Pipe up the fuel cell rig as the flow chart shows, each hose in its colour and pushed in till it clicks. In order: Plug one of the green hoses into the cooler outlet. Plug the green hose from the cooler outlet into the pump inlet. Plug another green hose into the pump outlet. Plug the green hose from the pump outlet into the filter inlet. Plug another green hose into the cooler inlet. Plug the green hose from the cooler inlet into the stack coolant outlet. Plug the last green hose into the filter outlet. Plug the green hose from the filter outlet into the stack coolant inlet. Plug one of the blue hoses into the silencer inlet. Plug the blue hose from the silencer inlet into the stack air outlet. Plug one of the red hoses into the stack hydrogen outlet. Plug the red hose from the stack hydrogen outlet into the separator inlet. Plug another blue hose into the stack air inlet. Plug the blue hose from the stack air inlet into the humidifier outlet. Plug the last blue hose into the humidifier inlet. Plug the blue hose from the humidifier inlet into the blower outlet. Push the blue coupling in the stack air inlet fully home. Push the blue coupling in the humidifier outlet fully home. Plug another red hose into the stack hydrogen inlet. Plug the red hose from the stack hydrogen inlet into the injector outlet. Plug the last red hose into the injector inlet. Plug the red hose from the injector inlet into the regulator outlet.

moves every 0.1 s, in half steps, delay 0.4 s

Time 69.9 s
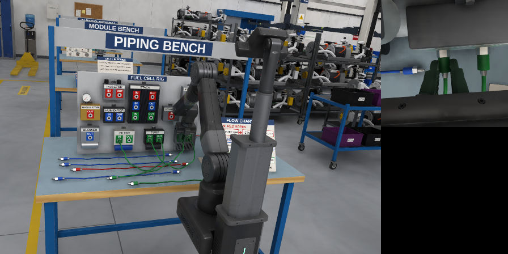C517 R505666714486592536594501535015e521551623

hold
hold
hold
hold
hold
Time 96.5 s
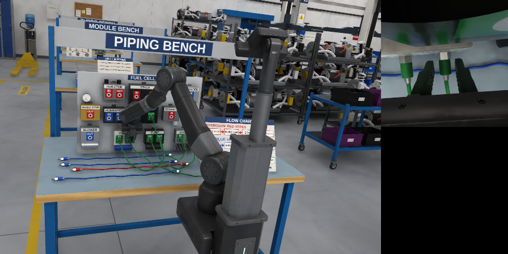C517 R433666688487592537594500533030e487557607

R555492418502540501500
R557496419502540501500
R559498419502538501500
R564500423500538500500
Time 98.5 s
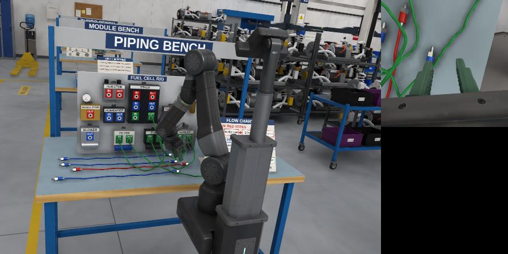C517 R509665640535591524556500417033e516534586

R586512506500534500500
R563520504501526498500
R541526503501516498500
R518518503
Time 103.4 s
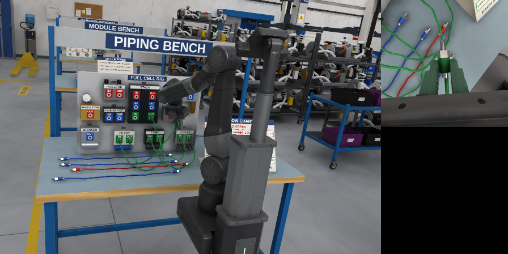C517 R495625653517592534590500456016e534528570

R412506545499462502500
R415512548499462502500
R415516548499464502500
R418522547499464502500
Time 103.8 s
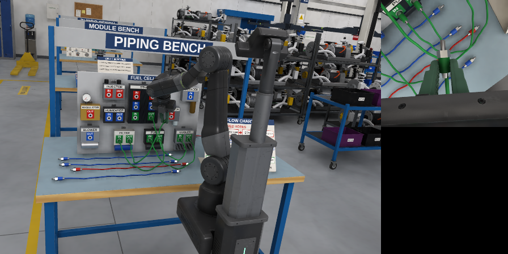C517 R476623662507593537599499483016e524531577

R423528544502464501500
R434528541501468502500
R448526535499472502500
R465516534499482502500
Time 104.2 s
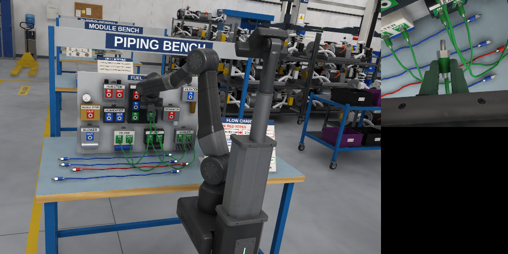C517 R457626672496593537599500510016e512536587

R479508529500492500500
R493500517
hold
hold
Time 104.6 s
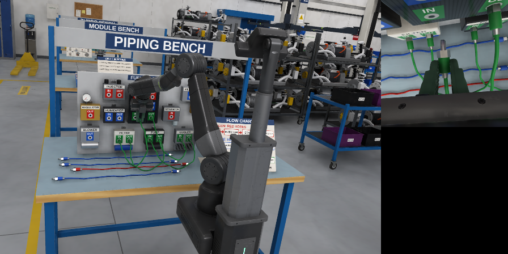C517 R444632681488593535595500532016e504542595

hold
hold
hold
R500498506502498501500
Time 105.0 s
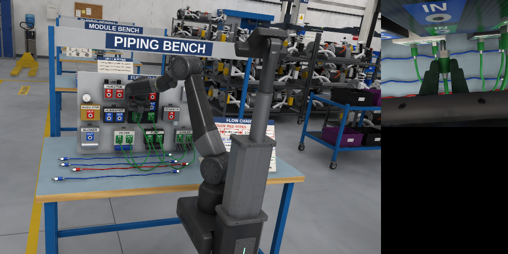C517 R442633684488593535594500534016e502543597

R496500513
R496500515
R498500514
R499498512501500502500
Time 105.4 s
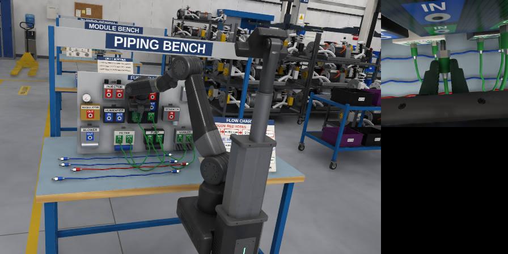C517 R441633684487593535594500534016e502543597

R499498512
R499500510
hold
hold
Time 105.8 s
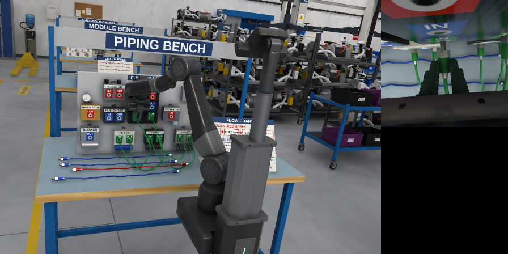C517 R440633687487593535594500535016e501544599

hold
hold
R498500508502500501500
R496500515
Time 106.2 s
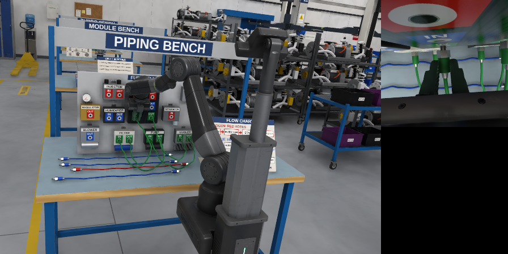C517 R440633689486592536594501535016e501545600

R493500523
R492500529
R493502525504500501500
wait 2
R498500508504500501500
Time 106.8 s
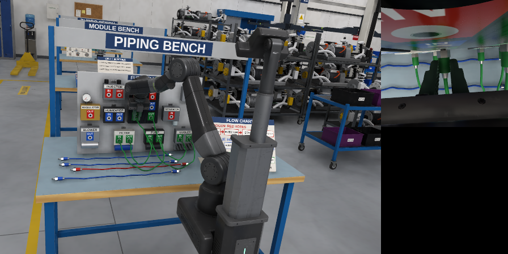C517 R439633690487593535594500535016e499547602

R503500497502500501500
R504500495
R504500495500500500500
hold
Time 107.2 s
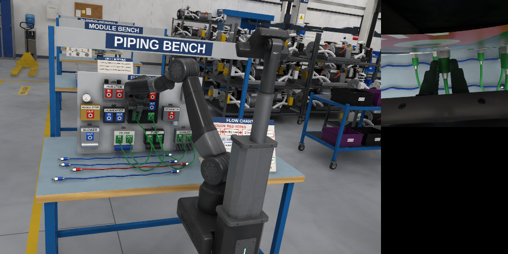C517 R439633690487593535594500534016e499547602

hold
R502500501
R501500502500500500515
hold
R501500502
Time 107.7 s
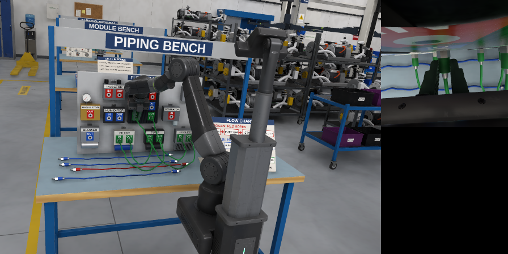C517 R439633690487593535594500534016e500546601

hold
hold
hold
hold
